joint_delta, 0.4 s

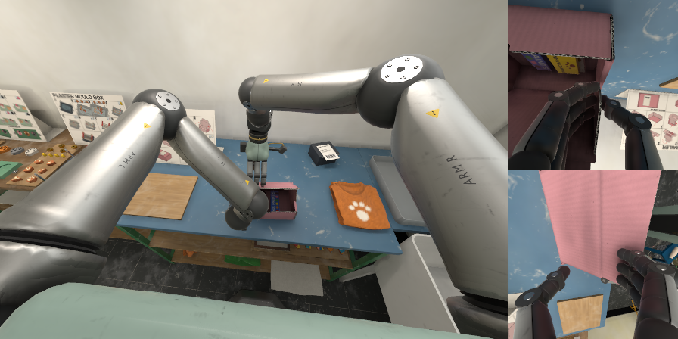R joints 107 -5 -118 68 -71 39 -24, 536 44 1041, -21 2 -98, -97 -11 21, 71, tips 0 -46 145, 23 44 147, 0 43 146, -23 44 146. L joints 96 3 -132 119 -78 -54 130, 510 87 933, 72 6 -69, -8 100 0, 0, tips 0 15 144, 23 0 145, 0 -1 146, -23 -2 145. Torso joints 815. Base. Head 6 49. Camera 133 8 1539, 65 7 -76, 10 -99 0

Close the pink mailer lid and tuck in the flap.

R500499499498500501499501i500500500m500500500r500500500 L502513495510511490487500t500501500i500499500m500499500r500499500 E501500
